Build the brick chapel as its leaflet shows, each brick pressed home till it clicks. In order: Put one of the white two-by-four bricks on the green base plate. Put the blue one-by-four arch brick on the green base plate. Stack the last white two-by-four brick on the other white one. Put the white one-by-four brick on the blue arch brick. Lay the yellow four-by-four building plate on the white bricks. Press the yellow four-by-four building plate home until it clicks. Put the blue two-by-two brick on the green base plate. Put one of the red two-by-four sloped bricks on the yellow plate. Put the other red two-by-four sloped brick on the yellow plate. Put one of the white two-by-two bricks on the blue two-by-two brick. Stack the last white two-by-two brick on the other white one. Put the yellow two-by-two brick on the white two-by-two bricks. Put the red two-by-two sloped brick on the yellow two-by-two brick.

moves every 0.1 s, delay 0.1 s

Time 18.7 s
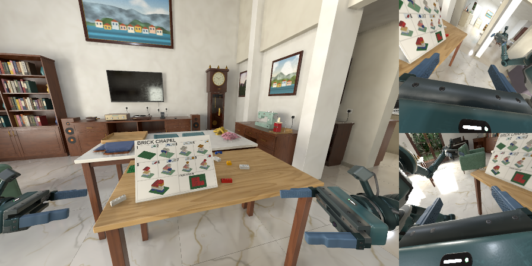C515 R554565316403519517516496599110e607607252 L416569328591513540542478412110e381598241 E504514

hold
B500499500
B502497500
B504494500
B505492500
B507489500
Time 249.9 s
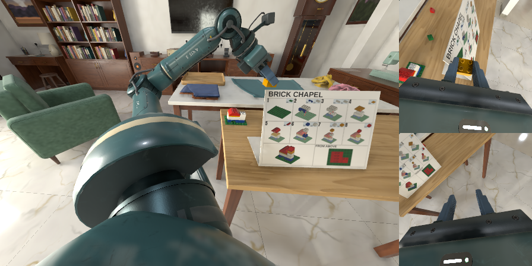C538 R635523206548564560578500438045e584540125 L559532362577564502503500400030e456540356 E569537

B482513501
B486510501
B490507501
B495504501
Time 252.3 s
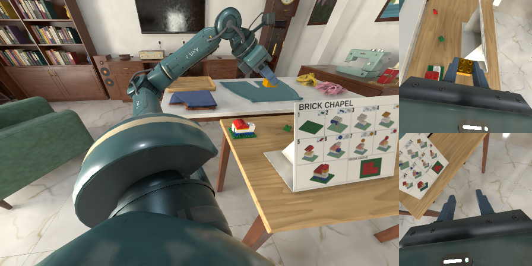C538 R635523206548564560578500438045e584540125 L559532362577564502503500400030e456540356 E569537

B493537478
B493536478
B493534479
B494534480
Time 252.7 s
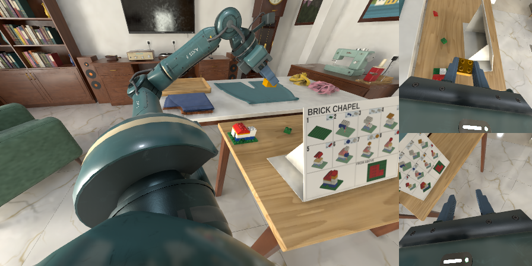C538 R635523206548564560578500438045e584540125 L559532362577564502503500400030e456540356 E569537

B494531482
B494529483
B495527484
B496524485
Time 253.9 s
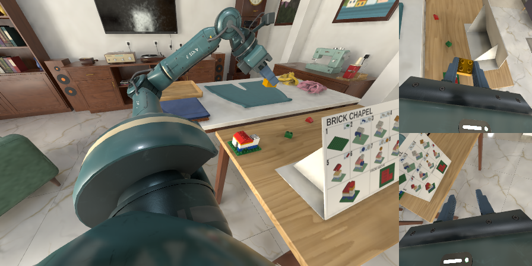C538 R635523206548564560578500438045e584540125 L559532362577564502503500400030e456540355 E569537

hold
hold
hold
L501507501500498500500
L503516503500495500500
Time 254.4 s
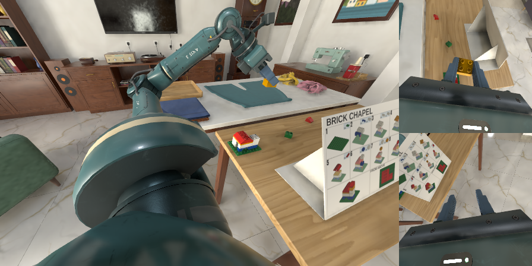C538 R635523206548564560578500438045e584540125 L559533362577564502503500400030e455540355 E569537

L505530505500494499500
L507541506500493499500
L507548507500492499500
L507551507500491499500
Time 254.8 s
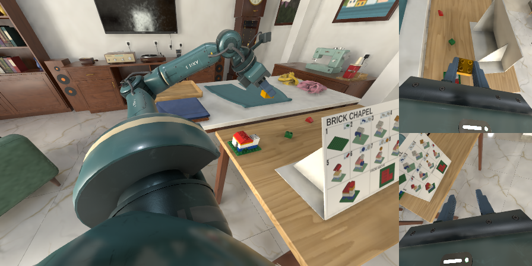C538 R635523206548564560578500438045e584540125 L562547364577564510513500401030e450540353 E569537

L508553507500491500500
L508551507500492500500
L508549507501492500500
L508546506501493500500
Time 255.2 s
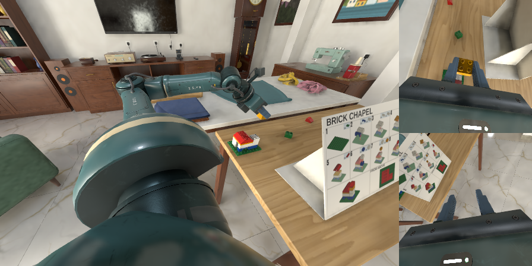C538 R635523206548564560578500438045e584540125 L565571368575563520526500403030e450540353 E569537

L506536504500495499500
L503524503500496499500
L501512501
hold
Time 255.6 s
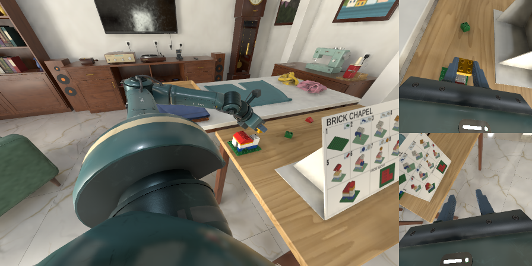C538 R635523206548564560578500438045e584540125 L568585369574562526533500405030e453541354 E569537

hold
hold
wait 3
L501499501
hold
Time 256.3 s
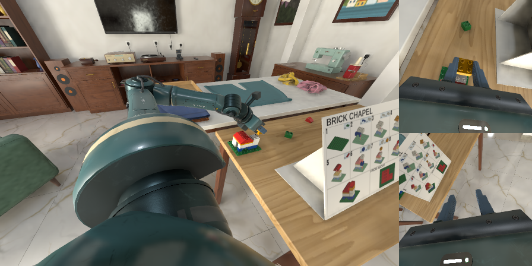C538 R635523206548564560578500438045e584540125 L568585369574562526533500406030e453541354 E569537

L500500500
hold
hold
L496502499
L492504498500501500500
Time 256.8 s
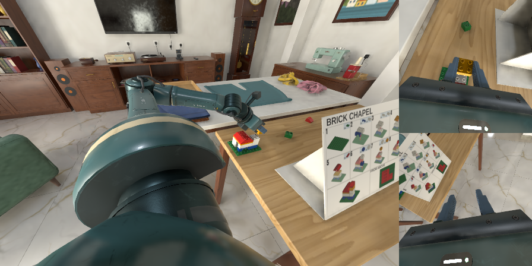C538 R635523206548564560578500438045e584540125 L567585369574562526533500406030e452541354 E569537

L492507498
L495509499501501500500
L497507499
L499503499500500500500
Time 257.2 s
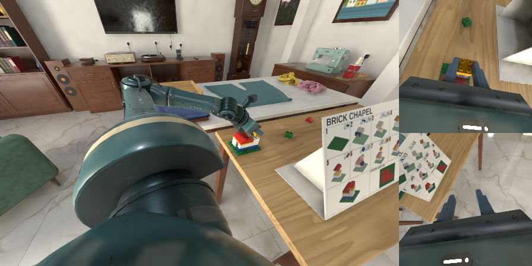C538 R635523206548564560578500438045e584540125 L565588369574562525531501405030e450540353 E569537

L500500500
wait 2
L499501500
L499502500
L499503500
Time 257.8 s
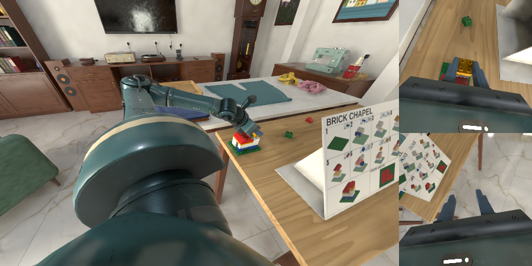C538 R635523206548564560578500438045e584540125 L564588369574562525532501405030e450540353 E569537

L499503500
L500503500
L500504500
L500506500
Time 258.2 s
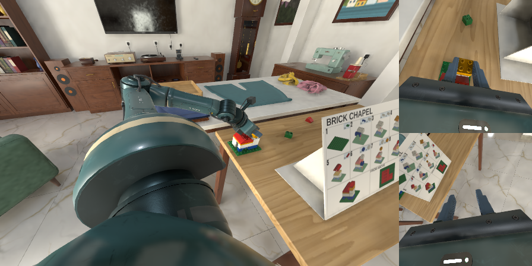C538 R635523206548564560578500438045e584540125 L564590369574562525531501405030e450540353 E569537

L500507500499500501500
L500511500499500502500
L500515500499500503500
L500514500
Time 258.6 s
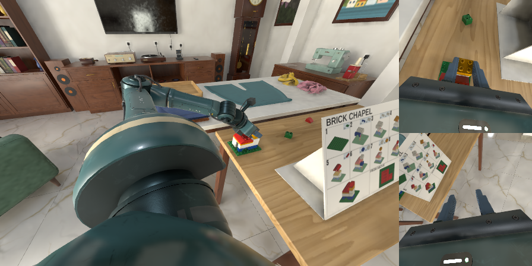C538 R635523206548564560578500438045e584540125 L565591369575562525531501405030e451540354 E569537

L499515500
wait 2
L499511500
L499506500499500502500
L499501500
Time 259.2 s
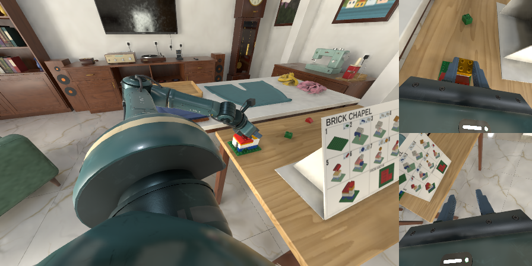C538 R635523206548564560578500438045e584540125 L565591369575562525531501405030e451540354 E569537

L500497500500500501500
L500496500
hold
hold
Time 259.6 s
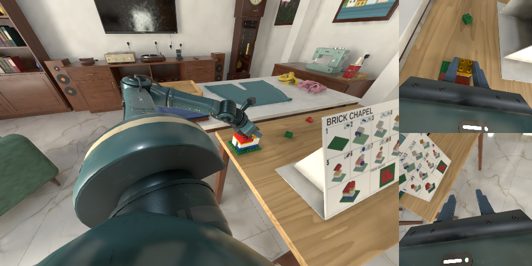C538 R635523206548564560578500438045e584540125 L564590369574562525531501405030e450540353 E569537

hold
L500501500
L500502500500500499515
L500502500
hold
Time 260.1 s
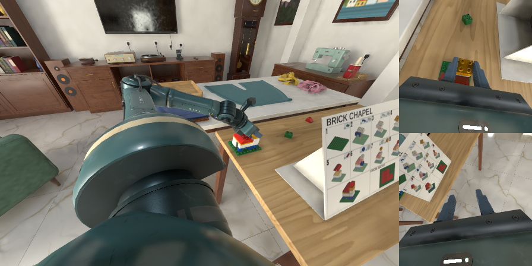C538 R635523206548564560578500438045e584540125 L564590369575562525531501405041e450540353 E569537

hold
hold
L500501500
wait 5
L500501499
hold
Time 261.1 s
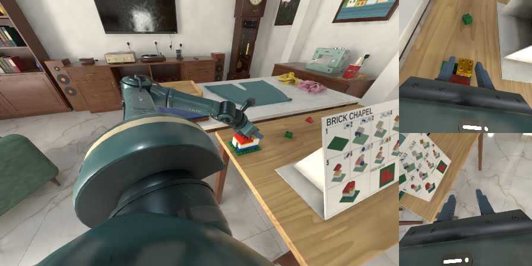C538 R635523206548564560578500438045e584540125 L564591369575562525531501405045e450540353 E569537

hold
hold
L500491500e498504500
L500482500e496503498
L499474500e495500497
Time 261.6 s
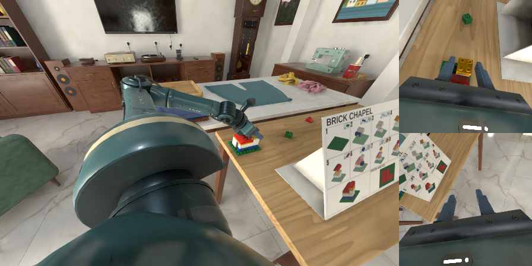C538 R635523206548564560578500438045e584540125 L564588369575562525531501405045e449541353 E569537

L498472500e495497497
L497471501
L497474501
L501485500
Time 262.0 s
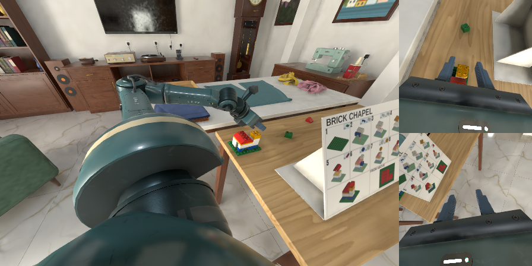C538 R635523206548564560578500438045e584540125 L563576369575562525531501405045e447540352 E569537

L505494500
hold
hold
hold
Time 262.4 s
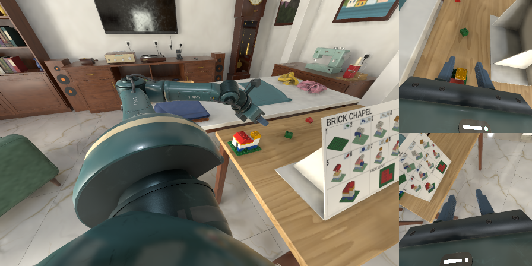C538 R635523206548564560578500438045e584540125 L564573369575562525531501405045e448540352 E569537

B500501498
B500505493
B501510486
B501515478
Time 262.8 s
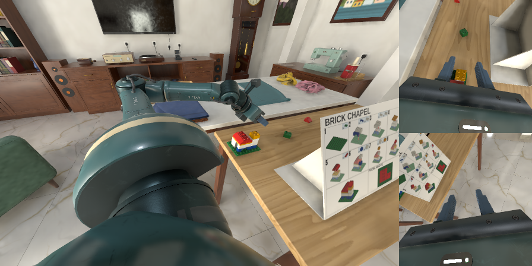C538 R635523206548564560578500438045e584540125 L564573369575562525531501405045e448540352 E569537

B502520471
B502525465
B503529460
B503532455
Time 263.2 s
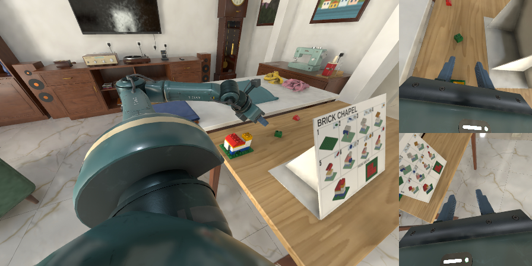C538 R635523206548564560578500438045e584540125 L564573369575562525531501405045e448540352 E569537

B504533452
B504534450
B504535448
B503535449
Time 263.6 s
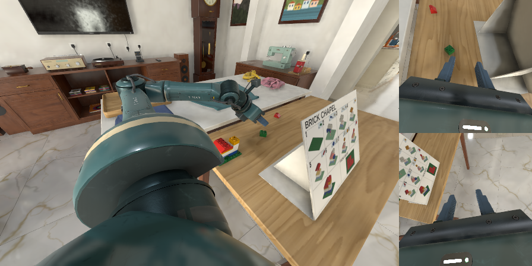C538 R635523206548564560578500438045e584540125 L564573369575562525531501405045e448540352 E569537

B503535450
B504533453
B504530457
B503527462
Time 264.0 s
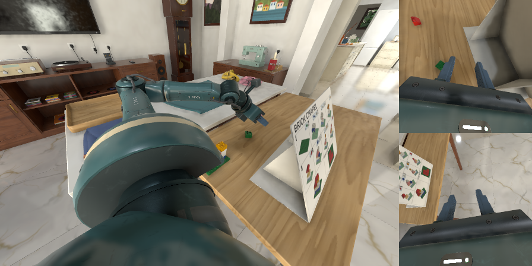C538 R635523206548564560578500438045e584540125 L564574369575562525531501405045e448540352 E569537

B502523468
B501518473
B501513480
B500508488
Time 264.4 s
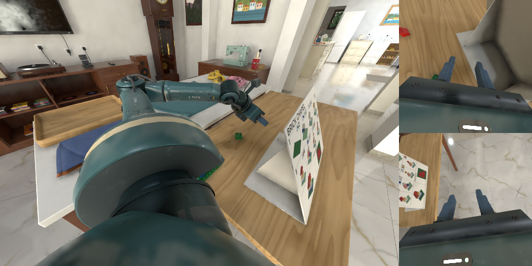C538 R635523206548564560578500438045e584540125 L564573369575562525531501405045e448540352 E569537

hold
hold
hold
hold
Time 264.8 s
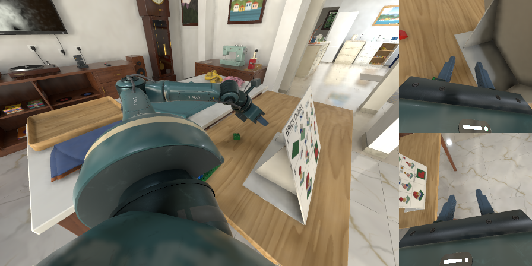C538 R635523206548564560578500438045e584540125 L564573369575562525531501405045e448540352 E569537

hold
L501501505500497500508
L501502511500494500500
L503505524500491500500
L505508537500488500500
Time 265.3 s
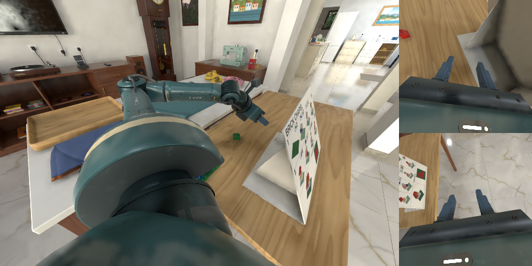C538 R635523206548564560578500438045e584540125 L564574372573562530537501407053e450540353 E569537

L507510545500487500500
L507510548500487500500
L506510549500487500500
L506510550500486500500
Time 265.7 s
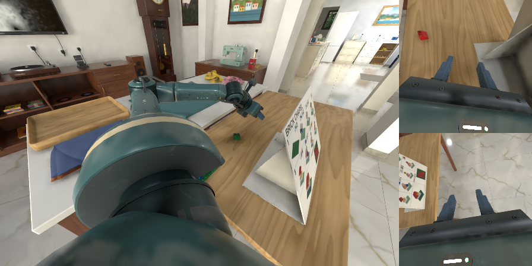C538 R635523206548564560578500438045e584540125 L567578393566562543555500416053e458543357 E569537

L506510549501486500500
L507510549501487500500
L507510549500487500500
L506510550500486500500
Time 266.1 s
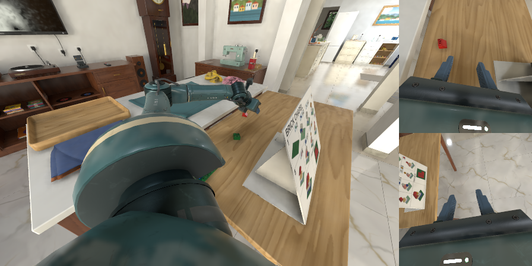C538 R635523206548564560578500438045e584540125 L570583415556562555570500429053e470547360 E569537

L505511549501486500500
L505513547501487500500e536507502
L505520539501488500500
L504524529501490500500
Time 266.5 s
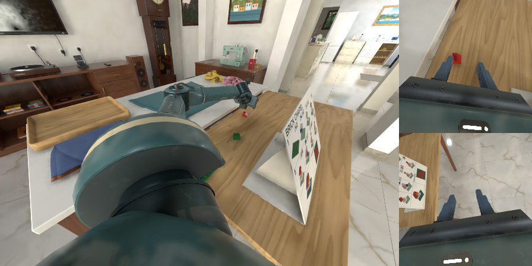C538 R635523206548564560578500438045e584540125 L572588435544562565583500444053e486550361 E569537

L502525517500493500500
L500520507
L500511502501499500500
hold
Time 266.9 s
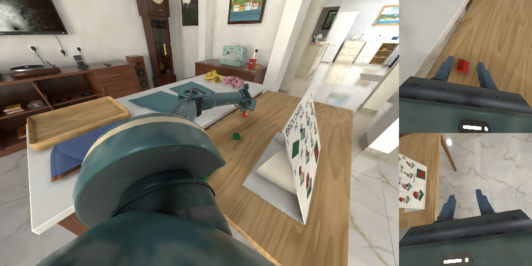C538 R635523206548564560578500438045e584540125 L573598442538562569588500452053e492554360 E569537

L500500500
hold
hold
hold
L502504503
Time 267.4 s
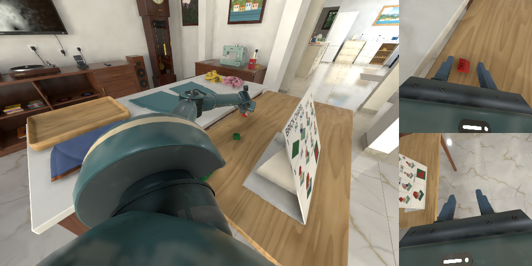C538 R635523206548564560578500438045e584540125 L573598442538561569588500452053e492554360 E569537

L504509505500499500500
L505515505
L504518505
L502517504
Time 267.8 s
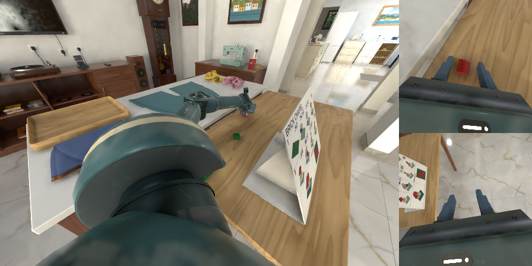C538 R635523206548564560578500438045e584540125 L575604444537562570588500453053e497557359 E569537

L501513502
L500507500
hold
L500500500
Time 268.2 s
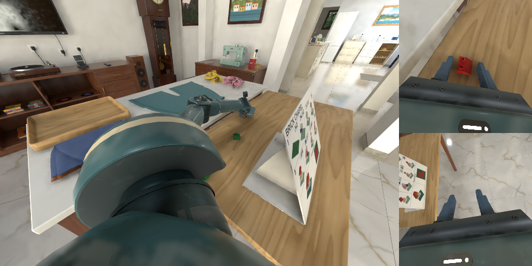C538 R635523206548564560578500438045e584540125 L575608445537561570588500453053e499558358 E569537

L500500500499500500465
hold
hold
hold
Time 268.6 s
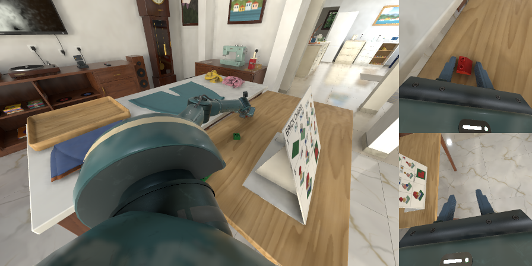C538 R635523206548564560578500438045e584540125 L575608445537562569588500453034e499558358 E569537

hold
hold
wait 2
L500490500
L500479499
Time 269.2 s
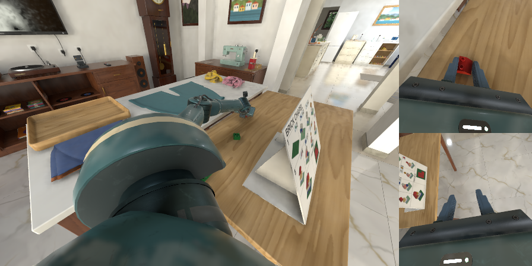C538 R635523206548564560578500438045e584540125 L575607444537562569588500453030e499557358 E569537

L499467494500504500500
L497459486500508500500
L493461472500511500500
L490469459500514500500
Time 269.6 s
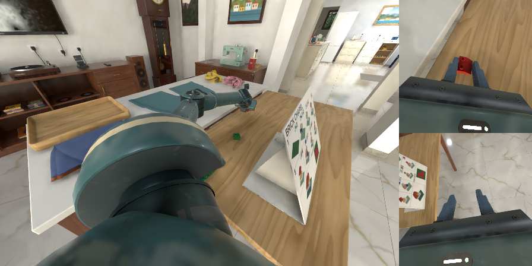C538 R635523206548564560578500438045e584540125 L574592440543562566584500446030e486551361 E569537

L489475452500515500500
L488478449499514500500
L488480449499512500500
L488480449499511500500
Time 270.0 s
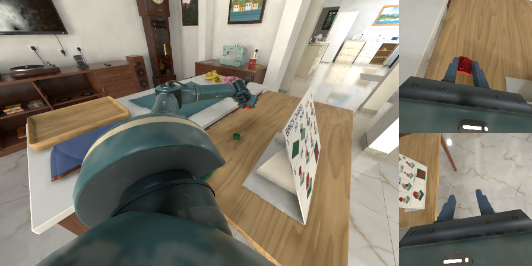C538 R635523206548564560578500438045e584540125 L569581419555561556571500430030e467545359 E569537

L488480449499511501500
L488479449499512501500
L488478448499512500500
L489480449499512500500
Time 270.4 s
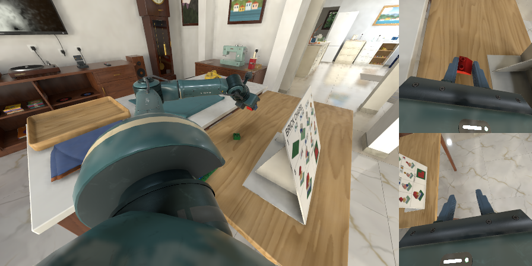C538 R635523206548564560578500438045e584540125 L563571396564562546558501419030e454541355 E569537

L491486454499512500500e479497491
L493494460499512500500e484500492
L496505474499509500500
L498514486499506500500
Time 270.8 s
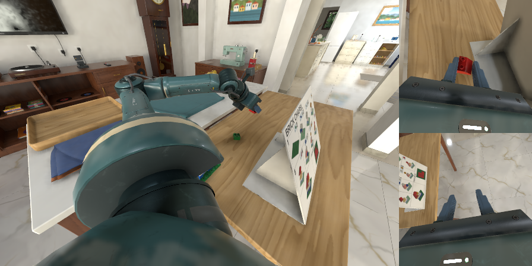C538 R635523206548564560578500438045e584540125 L559567377570562534544500410030e446540351 E569537

L499512494
L500504499500501500500
L500500500
hold
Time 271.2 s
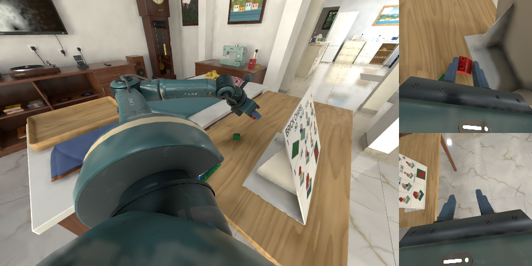C538 R635523206548564560578500438045e584540125 L559571375572562531540500408030e445540350 E569537

hold
B500497503
B499492509
B498487516
B497482521
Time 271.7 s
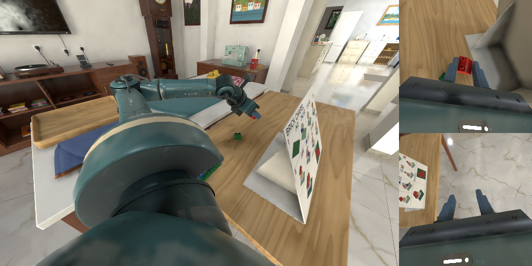C538 R635523206548564560578500438045e584540125 L559571375572562531540500408030e445540350 E569537

B497477526
B497473531
B497470536
B497468539
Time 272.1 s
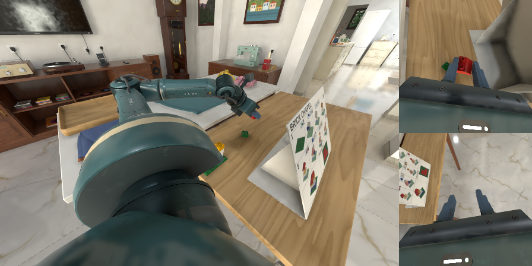C538 R635523206548564560578500438045e584540125 L559571375572562531540500408030e445540350 E569537

B496466541
B496465541
B496464542
B496465541
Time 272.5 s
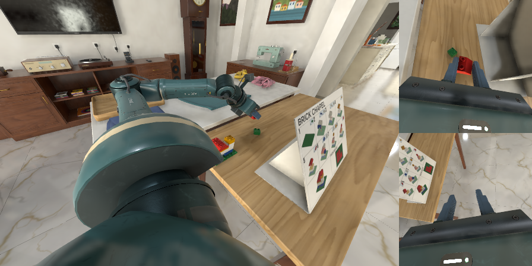C538 R635523206548564560578500438045e584540125 L559571375572562531540500408030e445540350 E569537

B496466540
B497469537
B497472534
B497475530
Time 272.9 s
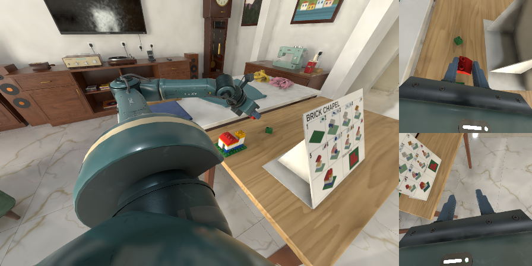C538 R635523206548564560578500438045e584540125 L559571375572562531540500408030e445540351 E569537

B498479525
B498484519
B498489513
B499495506
